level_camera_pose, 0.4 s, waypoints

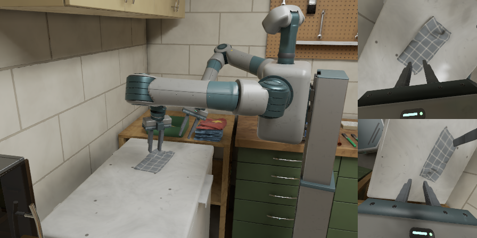R 35 562 1483, -37 93 -1, -93 -37 -2, 40. L -113 570 1313, -10 99 13, 89 3 46, 37. Base. Camera 665, 0 30 95, 100 -1 0
R509640621463593499407463498040 L472642578490599513589503546037 B500500500

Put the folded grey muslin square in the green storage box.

R511638620466594503407467483044 L468643586492599508572500570041
